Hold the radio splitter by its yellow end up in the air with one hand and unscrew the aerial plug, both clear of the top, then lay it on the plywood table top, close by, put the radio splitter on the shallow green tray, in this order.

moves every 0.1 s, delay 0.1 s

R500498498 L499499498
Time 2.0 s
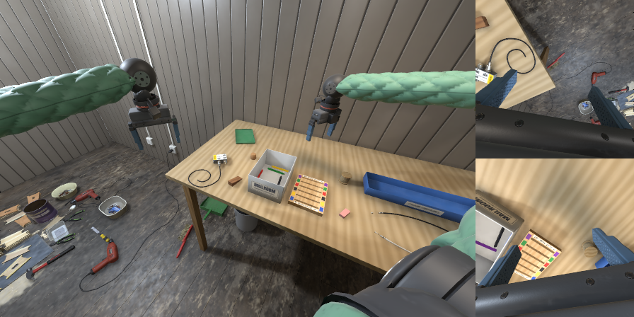C537 R589596411500600500593500537110e665522311 L429579369500600500407500462110e334543287

L502501502499498498500
L506506507498494496500
L510511513497490494500
L512513517496488493500
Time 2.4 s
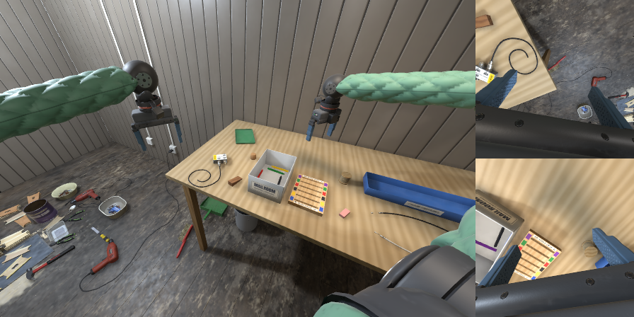C537 R589596411500600500593500537110e665522311 L432582372505600497411503455110e336546289

L514515520495487492500
L515516521495486491500
L515516521495485490500
L515516521495485490500
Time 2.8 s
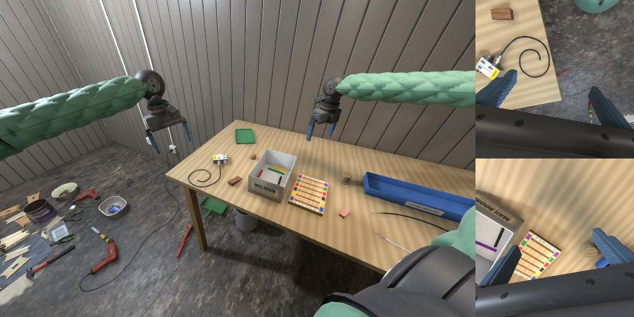C537 R589596411500600500593500537110e665522311 L438589382519598491423510437110e341553295

L515516522496485490500e515519515
L516517522495484490500
L516516522495485491500
L516517522495485491500
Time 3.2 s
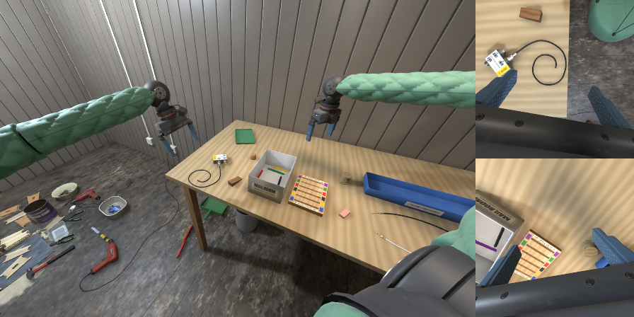C537 R589596411500600500593500537110e665523311 L445597392535593490441513420110e346562300

L516515522496485491500
L515515522496485490500
L516516523495485490500
L515516524495484490500
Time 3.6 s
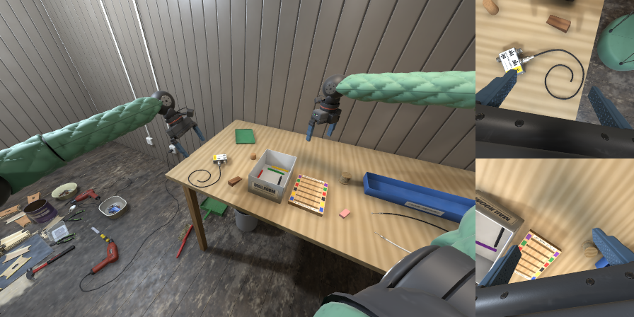C537 R588596411500600500593500537110e665522311 L452605402550586492463513408110e351571303

R500498498 L515516524495484490500e518522511
L515515524495485490500e518521510
L515515524496485491500e519522510
L515515523496485491500e520521511
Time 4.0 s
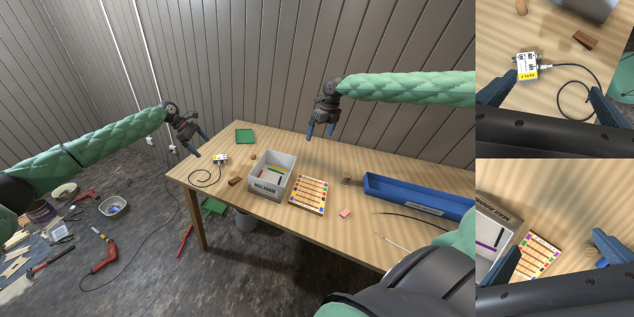C537 R588596411500600500593500537110e665522310 L459612413562578499486509401110e357579306

L514514522495485491500
L513513522496486491500
L512513520496488492500
L510510516497489493500
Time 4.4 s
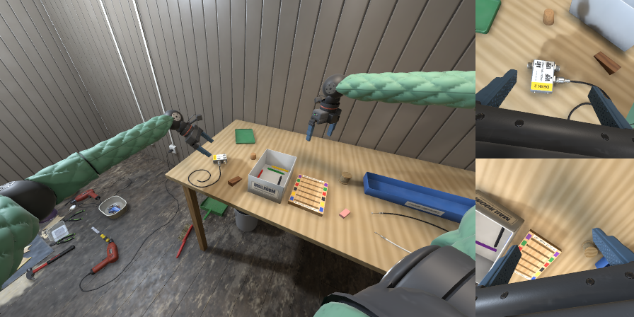C537 R588596411500600500593500537110e665522310 L465619423571570506507502400110e363587309

L506505510498493496500
L502501503500497498500
hold
hold
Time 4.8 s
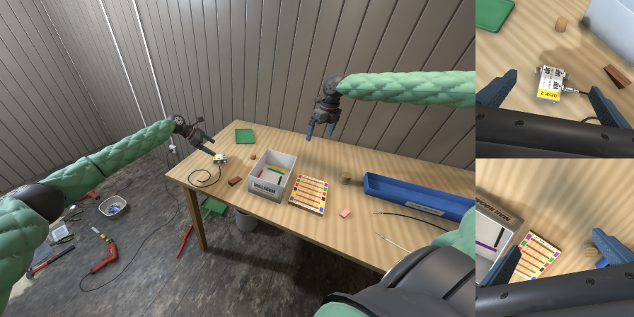C537 R588596411500600500593500537110e665522310 L466621426574567510514500401110e364589309

hold
R500498498
hold
L499497497
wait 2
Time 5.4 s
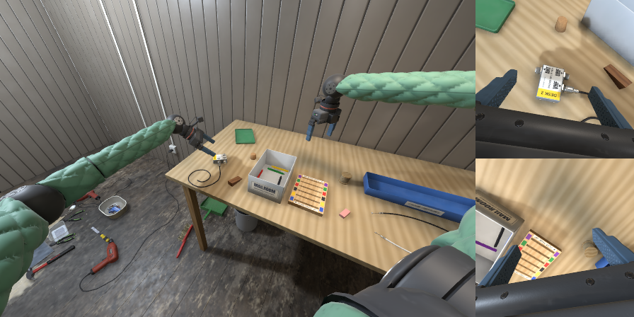C537 R588596411500600500593500537110e665522310 L466620426574567510514500401110e364589309

hold
L500499499500500500486
L500507500
L500516500500500500474
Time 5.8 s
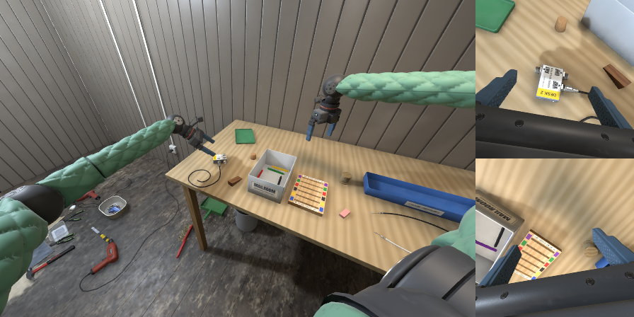C537 R588596411500600500593500537110e665522310 L466622426574567510514500401096e364590309

L500522500
L500523500500501500495e512511504
L500520500
L500518499501500500496
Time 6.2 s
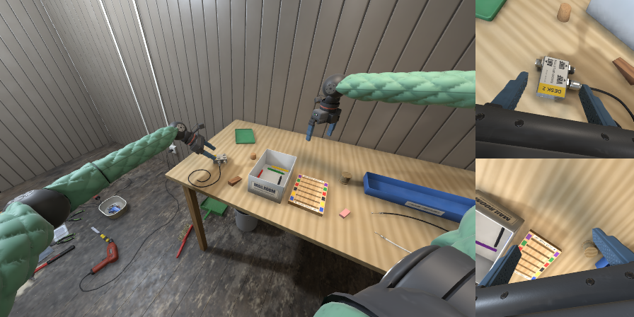C537 R588596411500600500593500537110e665522310 L466632426574567509513500401079e366594309

L499515498
L499512498
L499508499
L500506499
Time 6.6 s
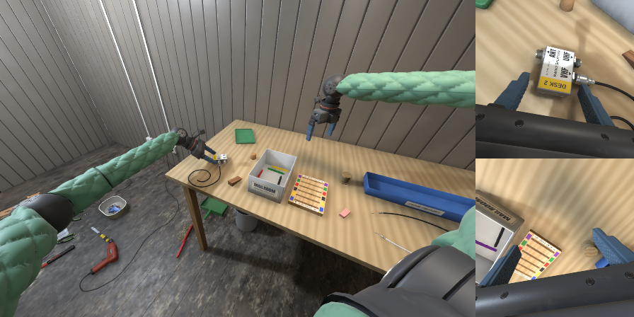C537 R588596411500600500593500537110e665522310 L466638426574567510513500401075e367598308

L500503499
L500500499500500500497
hold
L500497498500500500460
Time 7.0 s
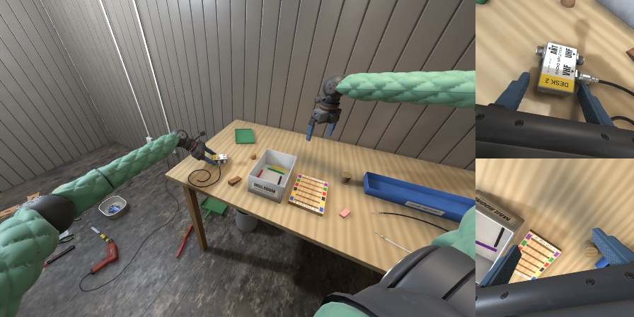C537 R588596411500600500593500537110e665522310 L466639427574567510513500401072e367598308

L500498498500500500460
L499498498500500500460
L499498499500500500490
L500498499500500500490
L500498499500500500490
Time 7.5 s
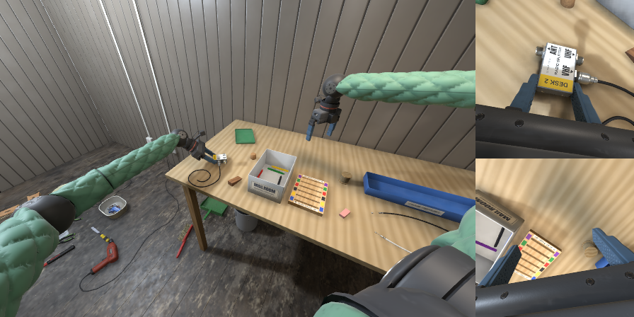C537 R588596411500600500593500537110e665522310 L466639426574567510513500401050e367598308

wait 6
R500494498e494490507 L500494498e508496505
R500487498e494483507 L500488498e508489505
R500480497e494475507 L499479499e508483505
R500474497e494471507 L499474498e508481505
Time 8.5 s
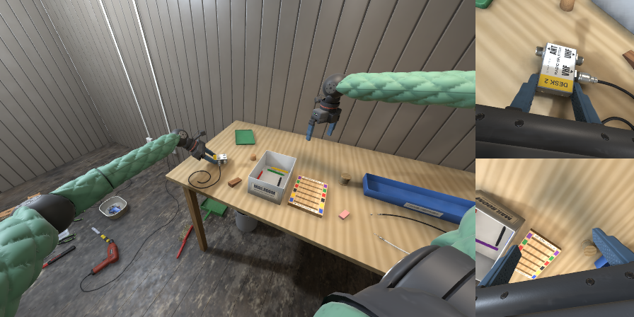C537 R588596411500600500593500537110e665524310 L466639426574567510513500401050e367599308

R500470497e493469507 L499469498e508478505
R500470498e493468507 L499470499e508478505
R500475498e493471507 L499475499e509480505
R501479498e494473508 L499479499e509483505
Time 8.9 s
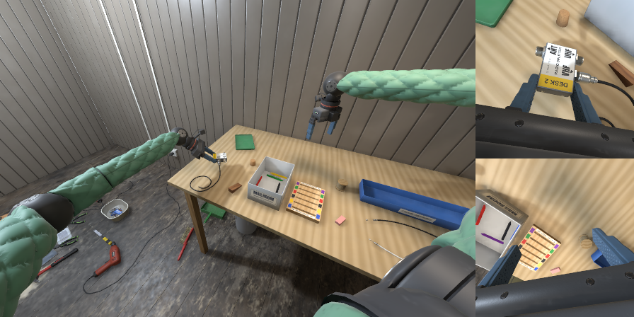C537 R588594411500600500593500537110e665522310 L466637426574567510513500401050e367597308

R501479498e494472507 L499478499e509482505
R500477498e494472507 L500477498e509481505
R500475497e494471507 L500475498e509480505
R500476497e493470507 L499475498e509480505
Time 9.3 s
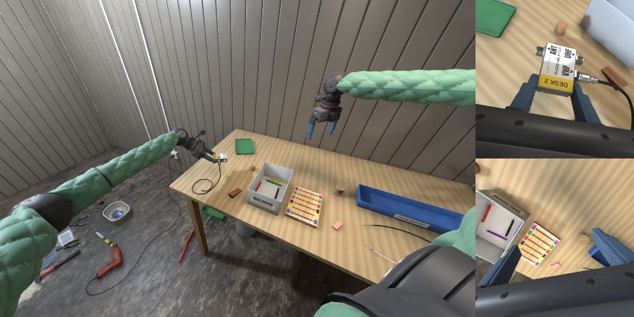C537 R588594411500600500593500537110e665522309 L466637426574567510513500401050e367597307

R500480497e493472508 L499479498e510483505
R500486498e493476509 L499486499e510487505
Le510495505
hold
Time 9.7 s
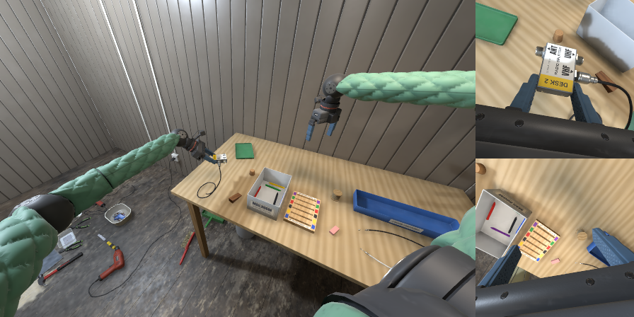C537 R588596411500600500593500537110e665522310 L466639426574567510513500401050e367598308

hold
hold
hold
hold
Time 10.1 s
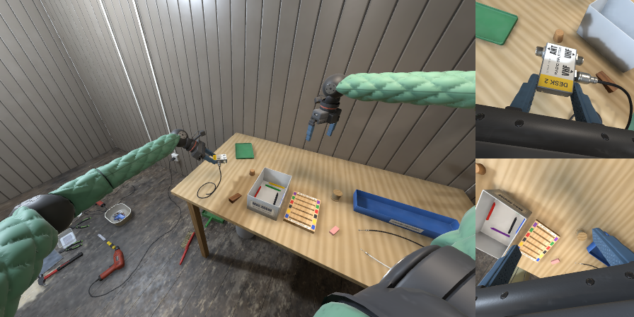C537 R588596411500600500593500537110e665522310 L466639426574567510513500401050e367598307

R502490487499500503500 L499493498
R503483478498500506497 L499489498
R505480474497500507500e516548489 L501487498
R505480474497500506500e512566495 L500488499
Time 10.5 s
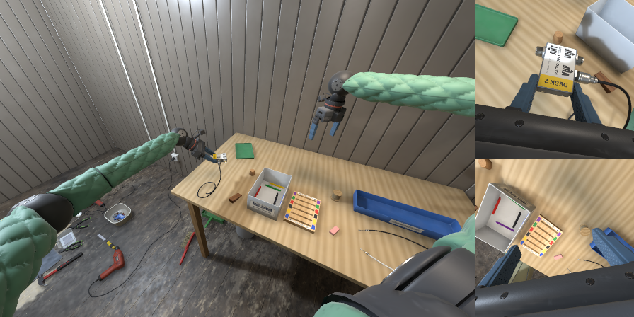C537 R589591405493600498592507538110e671538305 L467636426574567510513500401050e367596308

R504482474497500506495 L499489499
R503481473496500507500e501556498 L498489499
R503478471496500508500e500542494 L498487499
R503475467496500509500e499533493 L498486498
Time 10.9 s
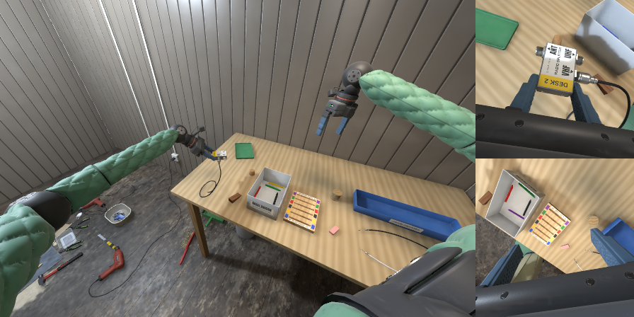C537 R590583394482598494591519537105e672572303 L466632426573567510513500401050e365594308

R505470461495500510500e501524489 L499482498500500499500
R505467456494499512496e505513484 L500481499500500498500
R506464455494499513500e506505483 L500477501500500497500
R505464457494500513497e507501482 L499477502501500496500
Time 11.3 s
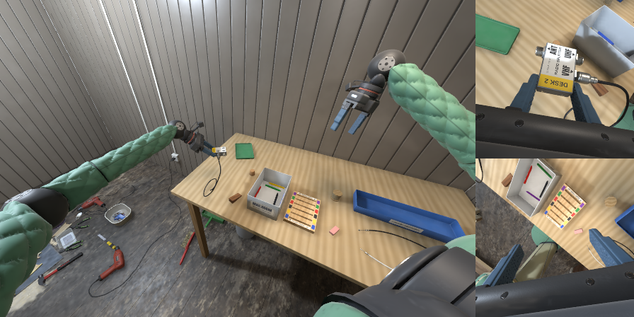C537 R593570378465593487586537535101e673584296 L466625427575566510513500401050e365592309

R502468462493500514500e505502485 L497477504501500494500
R499473470492500516500e504503487 L497479505501500493500
R494483483492500517500e502504491 L497480506501500492500
R492492493492500518497e500507494 L497481506501500492500
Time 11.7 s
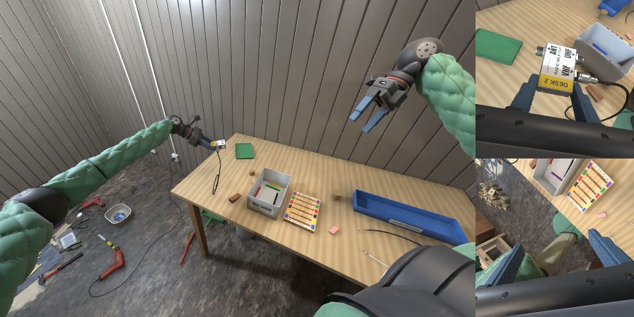C537 R593559366445581479575559530098e674589290 L465617430581558511513500401050e366593309

R490496498492500518500 L497482505501500492500
R490497499493500518500 L497482505501500492500
R490497499493500517500 L497481505501499492500
R491496499493500517497 L497480504501499492500
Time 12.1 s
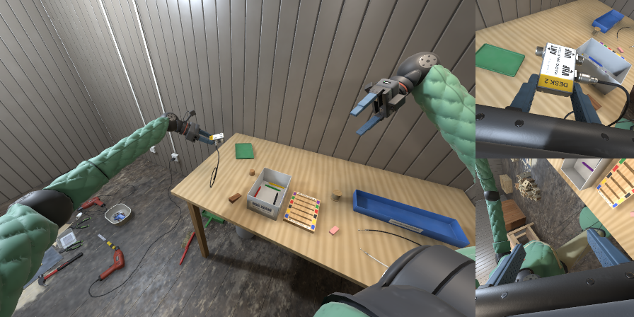C537 R589559366427561471557579523095e673595287 L464610432587549512514500401050e367595309

R491496499493500518500 L497480504501500492500
R491496500493500518500 L497481505501500493500
R491497500493500518500e497512496 L497482505501500493500
R492496500493500517500e496512498 L496482505501500492500
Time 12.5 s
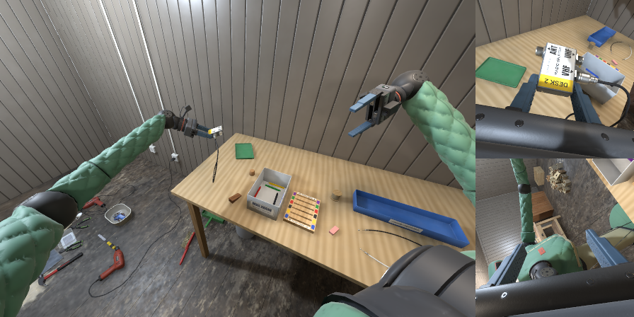C537 R585558367414537465534593514092e671603285 L463602435591539512514500401050e369597310

R492496500493500517500e494516499 L496482505501500492500
R491496501494500518495e492519500 L496481505501500492500
R486497505494501517500 L497480504502500492500
R480497510494501516491e488518511 L496481505501499492500
